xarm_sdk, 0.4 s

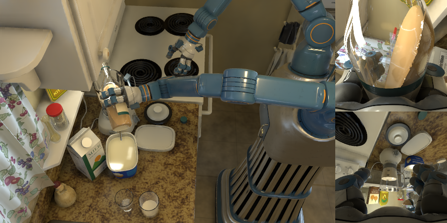R 563 -137 270, 50 28 -82, -48 88 0, 79, tips 0 -52 116, 15 50 117, -15 50 117. L 772 163 347, 91 41 0, 14 -30 -94, 38, tips 0 35 115, 15 -25 117, -15 -25 117. Camera 497 829 1190, 6 -61 -79, -100 -9 -1
right.set_servo_cartesian([563.3, -137.0, 269.9, -180.0, 35.1, -151.3])
right.set_gripper_position(586)
right.move_thumb(0.0, -51.6, 116.3)
right.move_index(15.3, 50.0, 117.5)
right.move_middle(-15.0, 50.0, 117.3)
left.set_servo_cartesian([772.5, 162.8, 347.0, -89.7, -19.2, -65.7])
left.set_gripper_position(278)
left.move_thumb(0.0, 34.9, 115.0)
left.move_index(15.3, -25.3, 116.6)
left.move_middle(-15.1, -25.2, 116.6)

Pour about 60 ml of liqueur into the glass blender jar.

right.set_servo_cartesian([562.5, -137.1, 270.3, -179.9, 35.2, -151.3])
right.set_gripper_position(589)
right.move_thumb(0.0, -51.8, 116.2)
right.move_index(15.3, 50.2, 117.2)
right.move_middle(-15.0, 50.4, 117.3)
left.set_servo_cartesian([774.5, 162.7, 347.1, -90.4, -18.6, -65.3])
left.set_gripper_position(169)
left.move_thumb(0.0, 24.7, 112.6)
left.move_index(16.2, -11.2, 109.6)
left.move_middle(-13.4, -10.3, 108.8)
